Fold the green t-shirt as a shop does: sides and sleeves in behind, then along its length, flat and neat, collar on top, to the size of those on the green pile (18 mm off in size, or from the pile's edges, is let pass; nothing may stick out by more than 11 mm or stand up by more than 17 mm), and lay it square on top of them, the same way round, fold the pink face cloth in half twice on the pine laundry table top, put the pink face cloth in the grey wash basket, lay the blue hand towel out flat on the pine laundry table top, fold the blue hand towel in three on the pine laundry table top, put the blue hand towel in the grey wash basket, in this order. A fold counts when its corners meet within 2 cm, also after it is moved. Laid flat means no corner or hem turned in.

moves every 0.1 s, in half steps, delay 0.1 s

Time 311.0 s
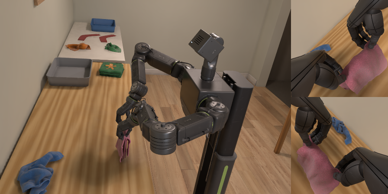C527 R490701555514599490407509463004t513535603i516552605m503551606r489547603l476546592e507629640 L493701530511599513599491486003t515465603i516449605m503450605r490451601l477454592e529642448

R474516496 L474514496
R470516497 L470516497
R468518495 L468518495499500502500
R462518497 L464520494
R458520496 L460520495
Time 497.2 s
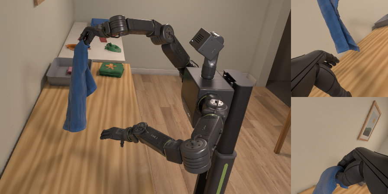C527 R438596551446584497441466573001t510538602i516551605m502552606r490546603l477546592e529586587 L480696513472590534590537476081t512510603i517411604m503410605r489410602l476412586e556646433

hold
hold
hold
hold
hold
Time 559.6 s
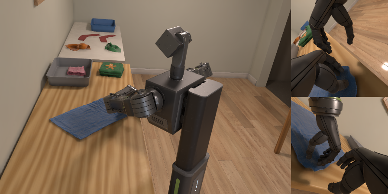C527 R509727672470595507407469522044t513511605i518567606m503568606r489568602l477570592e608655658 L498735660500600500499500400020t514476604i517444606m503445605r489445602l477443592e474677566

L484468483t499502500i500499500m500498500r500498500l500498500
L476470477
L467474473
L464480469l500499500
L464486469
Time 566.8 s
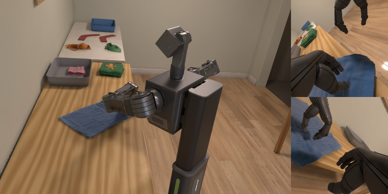C527 R526727684477597508408476530044t513511605i518567606m503568606r489568602l477570592e617648654 L497730659500600500501500400026t512480605i517441605m503442605r489441602l476439592e472675565

L423482454500480498500t500502500i500499500m500499500r500499500l500499500e443492460
L412482451500476498500t500506500i500494500m500494500r500494500l500494500
L403484447500472500500t500501500i500499500m500499500r500499500l500499500
L394486445498470500500t500507500i500493500m500493500r500493500l501495500
L392488441498468500500t500502500i500499500m500499500r500498500l501499500
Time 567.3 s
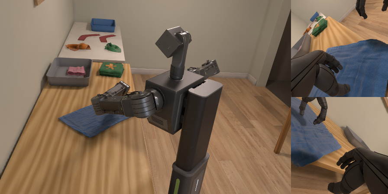C527 R526727684477597508408476530044t513511605i518567606m503568606r489568602l477570592e617649654 L480726649500600500517500401038t512486605i517435605m503435605r489435602l476433592e459674555

L392490441498468500500t500507500i500494500m500494500r500494500l500493500
L394494443500470500500t500501500i500499500m500499500r500499500l500498500e458492446
L398498444500472500500t500507500i500493500m500493500r501494500l500496500
L401500445500474500500t500502500i500498500m500498500r501498500
L405504445498476500500t500507500i500493500m500493500r500493500l500494498
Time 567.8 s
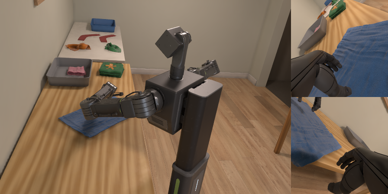C527 R526727684477597508408476530044t513511605i518567606m503568606r489568602l477570592e617649654 L455725637500600499540499408049t512491605i517430606m503430605r489430602l477428592e449673541

L405508445498476500500t501503500i500497500m500497500r500497500l500497499
L409512446500476500500t501508500i500492500m500492500r500492500l500493497
L414514449500478500500t500504500i500497500m500497500r500497500l500496498e485498462
L423516454500480500500t500508500i500492500m500492500r500492500l500494497e489496470
L435518460500484500500t500504500i500496500m500496500r500496500l499495498
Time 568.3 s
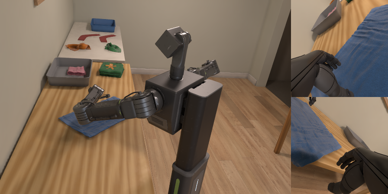C527 R526727684477597508408476530044t513511605i518567606m503568606r489568602l477570592e617649654 L434727625501600499556499417066t513500605i517421606m503421606r490421602l477422591e444673531

L447518467500488500500t500508499i500492499m500491500r500492500l500494498
L457520475500492500500t500506498i500494498m500493499r500493500l499492496
L465522482m500494500
L474526488
L481536490i500499500l499497498
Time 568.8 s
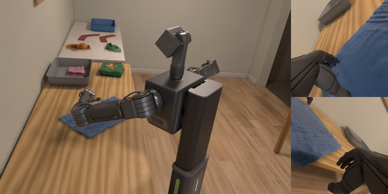C527 R526727684477597508408476530044t513511605i518567606m503568606r489568602l477570592e617648654 L422731619502600499563498423081t513510603i518412604m503411605r489411603l477415588e442674526

L488544493
L495534495
hold
hold
hold
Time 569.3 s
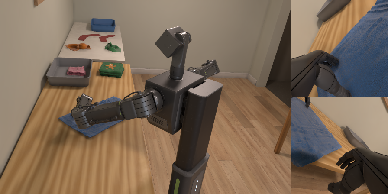C527 R526727684477597508408476530044t513511605i518567606m503568606r489568602l477570592e617648654 L419739618501600499563498423081t512510603i518411604m503410606r489410603l477415587e444677527

hold
L499500496500498500500
L499502496
hold
L500504498
L493504496
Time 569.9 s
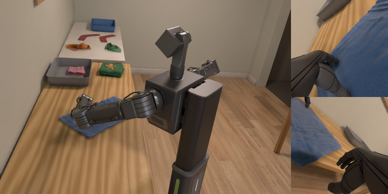C527 R526727684477597508408476530044t513511605i518567606m503568606r489568602l477570592e617648654 L419739618501600499564498423081t512510603i518411604m503410606r489410603l477415587e444677527

L486504491m500501499
L479504489
L476502487
L476502487l500498499
L476502487m500500501
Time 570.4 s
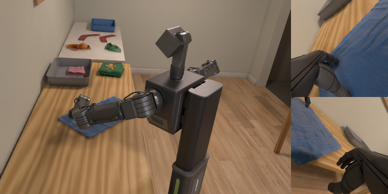C527 R526727684477597508408476530044t513511605i518567606m503568606r489568602l477570592e617649654 L415739616501600499564499423081t512510603i518411604m504411604r489410603l477414587e444677527

L476502487
L476502487m499500501
L476502487
L474502488
L474502488
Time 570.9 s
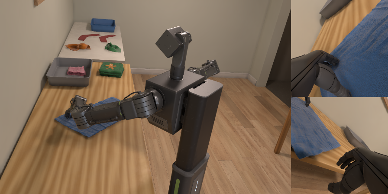C527 R527727683477597508408476530044t513511605i518567606m503568606r489568602l477570592e617649654 L410739614501600499564499423081t512510603i518411604m504410605r489410603l476412586e443676526

L477502489m498501501
L476502487
L477502489
L476502487
L476502487
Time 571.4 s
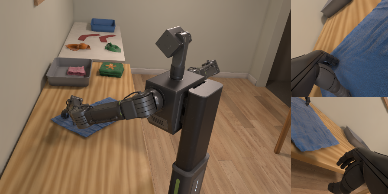C527 R527727683477597508408476530044t513511605i518567606m503568606r489568602l477570592e617649654 L405739613501600499564499423081t512510603i518411604m504410605r489410603l476412586e443676526

L476502487
L474502488
L477502489
L477502489
L486502491
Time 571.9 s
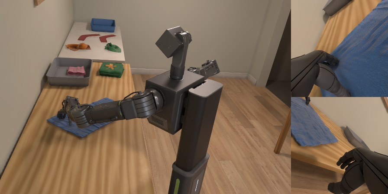C527 R527727683477597508408476530044t513511605i518567606m503568606r489568602l477570592e617649654 L400739611501600499564499423081t512510603i518411604m504411605r489410603l476412586e443675526

hold
hold
hold
R482498500500504498500t500498500i500502500m500502500r500502500l500502500 L499494496
R466496502497510497500 L499486496
R450494504497512495500t500496500i500504500m500504500r500504500l500504500 L499480496m498501500
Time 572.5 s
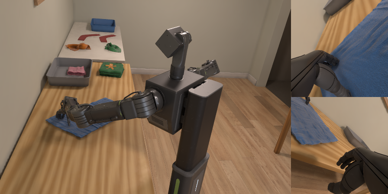C527 R526727684478597508408476531044t513511605i518568606m503568606r489568602l476570592e616649654 L399739610501600499564499423081t512510603i518411604m503410605r489410603l476412586e443675526

R448494504497514495500t500498500i500502500m500502500r500502500l501502500 L500476498m499500500
R443494503496514493500t500495500i500505500m500505500r500505500l501502500 L501474498m501500499
R438494500496514493500t500497500i500502500m500502500r500502500l500502500 L501474498
R431494496496516493500t500493500i500506500m500506500r500506500l500503499 L505474495m501499500
R424494491496516493500t500497500i500503500m500503500r500503500 L508476492
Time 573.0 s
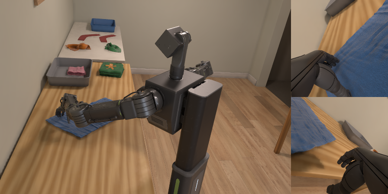C527 R514726685483598506410482541055t512506605i518573606m503573606r489573602l477575592e607653658 L398734610501600499564498423081t512510603i518411604m503411605r489410603l476412586e442673525

R419492486496518493500t500493500i500507500m500507500r500508500l500506498 L524474482498498499500
R414492483494518491500t500497500i500503500m500503500r500503500l500505498 L542474469498496499500
R409492479494520491500t500492500i500508500m500508500r500507500l500506498 L563474454495494497500
R404494478496520491500t500497500i500503500m500504500r501503500l499505498 L579476444495494495500
R404492478496520491500t500493499i500507499m500508500r501508500l500506497 L590480438495494495500e492494430
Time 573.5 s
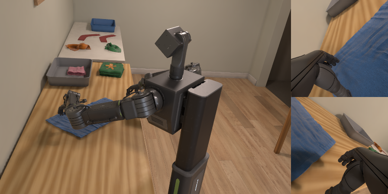C527 R495725683491599503416490554070t512498605i518581606m503580606r489581602l477578590e590659663 L405729606502600497566497425081t512510603i518411604m503410605r489410603l476412586e439672517

R407494479496518491500t500496499i500503499m500504499r500504500l499506497 L593484435495494495500e494494433
R411496482496518493500t500494499i500505499m500506500r500506500l500506497 L590490438497494495500e498496439
R414500485496516493500i500503499m500503500 L585496443
R420508490496516493500 L582506446
R422516494496514493500 L578516447
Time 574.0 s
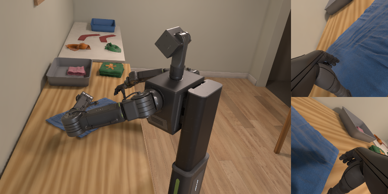C527 R474725679498600500425498566081t512490603i518588605m503589606r490590602l477587587e567664663 L424725592504600495569494428081t512510603i518411604m503410605r489410603l476412586e438671501

R433526495497512495500 L567522453
R444530497499510496500 L557528462
R459532500500506498500 L543532471
R473536500500504500500 L528534481
R484540502 L516538488
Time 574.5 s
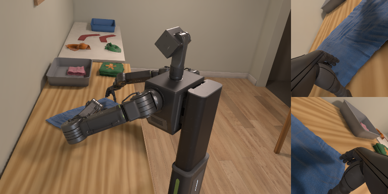C527 R460730678503600497431504572081t512489603i518589604m503589606r490590602l477588586e549667657 L438731583505600495569493428081t512510603i518411604m503410605r489410603l476412586e441674493

R492542500 L511540493
R496530499 L507530496
hold
hold
hold
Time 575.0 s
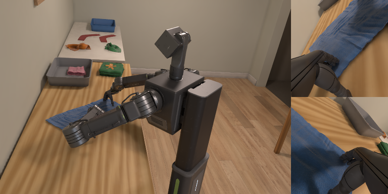C527 R457738678503600497431504573081t512489603i518589604m503589606r490590602l477588586e545671654 L440738581505600495569492428081t512510603i518411604m503410605r489410603l476412586e442677492

hold
hold
R504498501
L502498501
R504498501
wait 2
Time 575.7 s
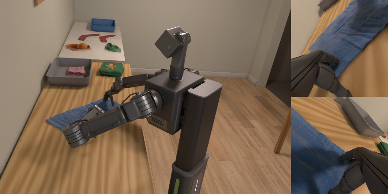C527 R457738678502600497431504573081t512489603i518589604m503589606r490590602l477588586e545671654 L441738581505600495569492428081t512510603i518411604m503410605r489410603l476412586e442677493

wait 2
R502500500 L502500500
L502502500
R501502498 L502504500
R501502498
R501502498 L501504498
R502502500 L501504498m501501500
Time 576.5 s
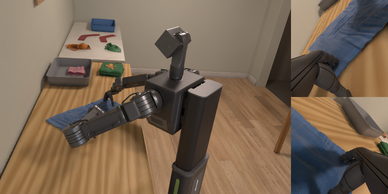C527 R457739678502600497431504573081t512489603i518589604m503589606r490590602l477588586e545671654 L441738581505600495569493428081t512510603i518411604m503410605r489410603l476412586e443678493

R502504501 L499504494
R501504504 L495504489
R501502506 L494502485
R501500506m500501500 L494502483
R501500506 L492502483
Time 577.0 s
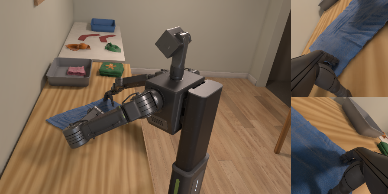C527 R457739679502600498431503573081t512489603i518589604m504589605r490590602l477588586e544671654 L440738580505600495569493428081t512510603i518411604m504410605r489410603l476412586e443677491

R501502506 L492502483
R501502506 L494502483m499502500
R503502505 L493502481
R504500507 L493502481m498503501
R504500507 L492502483
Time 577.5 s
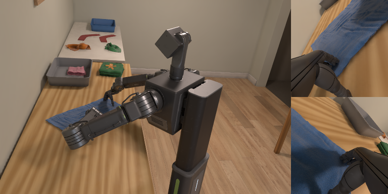C527 R457739680502600498431503572081t512489603i518589604m504589605r490590602l477588586e544671654 L438739576505600495569493428081t512510603i518411604m504410605r489410603l476412586e443676488

R502502508 L492502483
R501502506 L491502481
R501502506m499501499 L493504481
R501502506 L494502483
R501502506 L492502483
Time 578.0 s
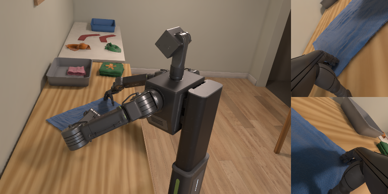C527 R457739682502600498431503573081t512489603i518589604m504590605r490590602l477588586e544671654 L436739573505600495569493428081t512510603i518411604m503410605r489410603l476412586e443675485

R501500506m499501500 L492502483
Rm499501501 L495502487
R502502501i499500500
hold
hold
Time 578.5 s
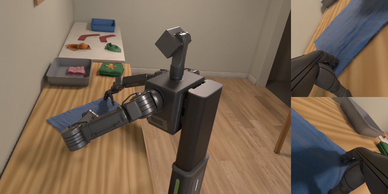C527 R457739683502600498431503573081t512489603i518589604m503590605r490590602l477588586e543671653 L435738570505600495569493428081t512510603i518411604m503410605r489410603l476412586e444674482

hold
R502484500 L500484498m499503501
R502464500 L500466498
R502448500 L500450500
R504442499m500499500r500499500 L502444500m500499499
R505440495m501499500 L504440501m501498499
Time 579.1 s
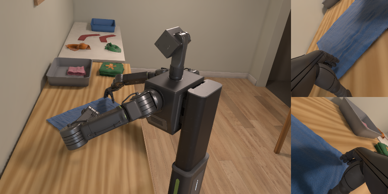C527 R457733683502600498431503573081t512489603i517589604m503591605r490590602l477588586e545669655 L435733570505600495569493428081t512510603i518411604m502413606r489410603l476412586e443672481

R508438490t500502501i500499501m501497500r500498500l500499501 L503438503t500499501i500501501m501499500r500501500l500501500
R512434481500498500500r500499500 L500436508500498502500m501500500
R518430471500496502500t500503501i500498501m500497500r500498500l500498501 L501432512501496504500t500497501i500502501m500503500r500502500l500501501
R525430459502494501500t500504501i500498500r500498500 L500430518503494503500t500496501i500503501m500501500r500503500l500501501
R531430449503494503500t500512503i500494502m500497501r500496500l500497502 L501432522503494503500t500489502i500508502m500503500r500505500l500503502e485480524
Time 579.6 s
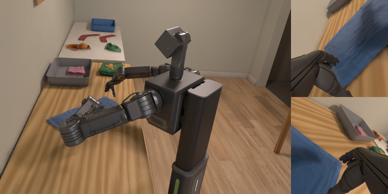C527 R459719679502600498430502572081t512492604i517586605m503587605r490588602l477586587e549663659 L435718572504600495570494429081t513508604i518413605m503413605r490412603l476413586e441667481

R537434438503492503500t500503500i501497500m500496500l500499501 L501436529503494505500t500497500i500504500m500504500r500503500l500502501e485482530
R541440431503492503500t500508501i500497501m500497500r500495500l500496502 L499442531503492505500t500492501i500503501m500503500r500505500l500504502e484480535
R544448424502490501500t500497499i500501499m500499500r500499500l499500500 L500448533505492505500t500502499i500499499r500501500l500501500e483472539
R546456423502490501500t500501499i500497499m500495500r500496500l500496502 L500456533505492505500t500498499i500503499m500505500r500504500l500501501e483468539
R544462424502492501500t500501499i500498499r500496500e529476510 L500464533506492507500i500500499r500504500e485470539
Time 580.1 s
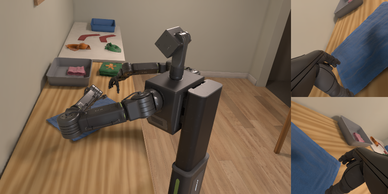C527 R467705665499600501426498567072t512499605i517582606m503584605r490583602l477582589e559657663 L434705579501600498574498433071t513501605i517418606m503416605r490418603l477418588e438662488

R541468429501492504500i500496500l500496502e523462509 L499470531506492507500t500496500i500501499m500505500l500505502e486470538
R539476431500492502500t500502500i500498500m500499500r500496500e516452508 L499476529505492505500i500502499m500505500r500504500l500503501e489478533
R535482438500492502500t500509501i500494501m500497500e512452505 L500480525503492505500i500504500l500501501e491482531
R525488457t500502500i500499500m500498500e505470503 L502488516i500504500m500502500l500502501
Rt500507500i500497500e502486501 Lt500494500i500501500m500501500
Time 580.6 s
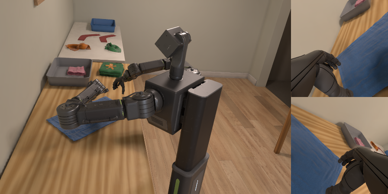C527 R476699650496600503422495563060t513504605i517576606m504578605r490577602l476578591e565649665 L434699586497600502578504438061t513497605i517422605m504424605r490423603l476420590e435656495

Rt501516499i500492500m500495500 Lt499500500i500502500
Rt500501500i501500500m500499500 Lt500501500
Rt500493500i500502500
Rm500501500
hold
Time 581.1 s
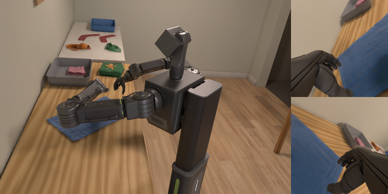C527 R476699649496600503422495562056t513507605i518575606m504576605r490577602l476578591e565647665 L434699586496600502578504438059t513496605i517424605m504425605r490423603l477423591e435656497

B500499501
B500496504
B500491509
L502498501 B500485513
B501480518
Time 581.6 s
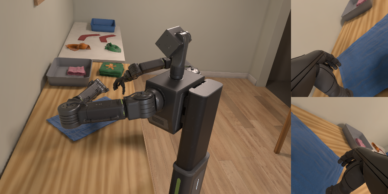C527 R476699649496600503421496561060t513503605i517575606m504576605r490577602l476578591e565647667 L434699586496600502580504440060t513497605i517424605m504425605r490423603l477423591e437656497

B501476522
B501471527
B501467531
B501463535
B501458538
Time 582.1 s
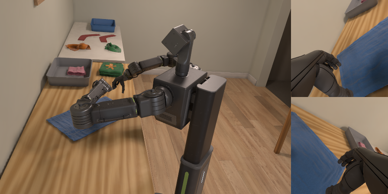C527 R474699653496600502415496553060t513503605i517575606m504576605r490577602l476578591e561647678 L439699586496600501585504448060t513497605i517424605m504425605r490423603l477423591e449656497

B502454542
B503450546
R502500501 B503447549
B503444552
B503441555
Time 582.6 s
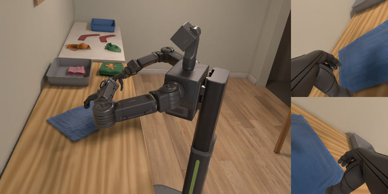C527 R470699660496600501407496538060t513503605i517575606m504576605r490577602l476578591e552647699 L446699588496600501593504463060t513497605i517424605m504425605r490423603l477423591e471656502

B504438557
B504435560
B504433562
B505432563
B505430564
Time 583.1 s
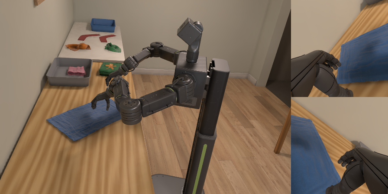C527 R463699667496600500401496516060t513503605i517575606m504576605r490577602l476578591e534647723 L456699592496600500599504484060t513497605i517424605m504425605r490423603l477423591e498656513

B505429566
B505428567
B505427568
B505427568
B505428567
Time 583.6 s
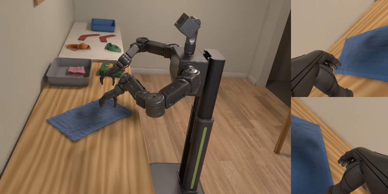C527 R453699673496600499401496491060t513503605i517575606m504576605r490577602l476578591e509647745 L465699599496600499599504510060t513497605i517424605m504425605r490423603l477423591e526656532

B505428567
B505428566
B505430565
B504432563
B504433562
